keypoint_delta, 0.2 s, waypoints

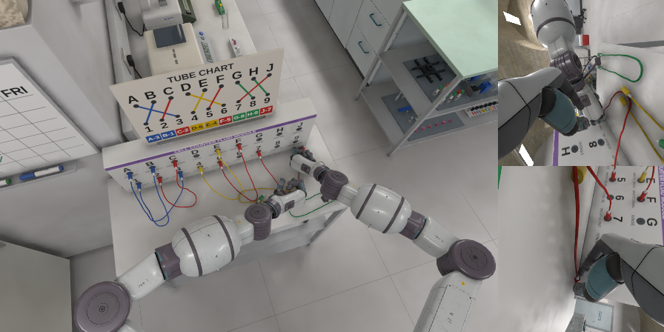R 232 1103 608, 18 50 84, -97 -5 24, 7, tips 22 39 153, 24 78 155, 9 54 93. L 146 990 420, 0 51 86, -100 6 -3, 8, tips 21 -38 153, 23 -78 155, 8 -54 93. Base. Camera 2002, 0 90 44, 100 0 0

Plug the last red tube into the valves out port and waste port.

R500505500496500501504500499t500500500i500500500m500500500 L500500500496500500504500500i500500500m500500500 B500500500
